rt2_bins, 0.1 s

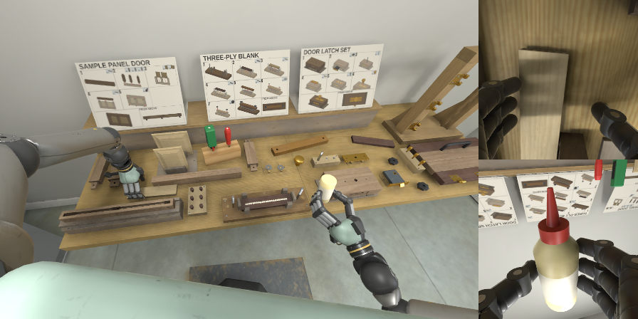R 436 -222 1088, 89 45 10, -45 89 -1, 37, tips 0 -28 145, 23 26 146, 0 27 146, -23 26 146. L 510 518 851, -4 0 -100, 97 23 -4, 80, tips 0 45 145, 23 -46 147, 0 -52 146, -23 -53 147. Base. Head 7 52. Camera 129 10 1621, 61 7 -79, 12 -99 0

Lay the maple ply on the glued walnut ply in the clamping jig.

0 128 128 128 128 128 128 209 128 128 128 128 128 128 128 128 128 128 128 128 126 123 128 128 127 128 100 128 130 128 128 130 128 128 128 128 128 128 128 128 128 128 128 128
